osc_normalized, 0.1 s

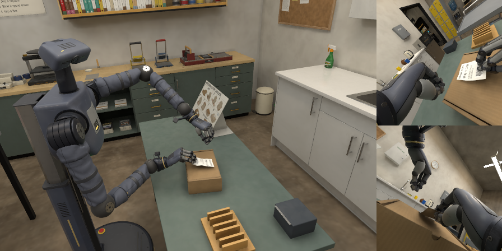R 556 -38 922, 90 -8 -42, 42 -4 91, 0, tips 15 38 124, 21 49 125, 4 52 125, -13 50 121, -27 49 109. L 647 48 954, 22 -26 -94, -60 73 -34, 0, tips 14 -41 124, 21 -51 125, 5 -49 125, -13 -51 122, -28 -53 109. Base. Camera 395 -1054 1664, 12 87 -47, 98 -17 -6

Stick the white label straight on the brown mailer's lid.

[0.002, 0.013, 0.000, 0.000, 0.000, -0.007, 1.00, 0.000, 0.000, 0.000, 0.000, 0.000, 0.000, 0.000, 0.000, 0.000, 0.000, 0.000, 0.000, 0.000, 0.000, 0.000, -0.012, -0.107, -0.035, -0.002, 0.000, -0.047, 1.00, 0.000, 0.000, 0.000, 0.000, 0.000, 0.000, 0.000, 0.000, 0.000, 0.000, 0.000, 0.000, 0.000, 0.000, 0.000, 0.000, 0.000, 0.000]
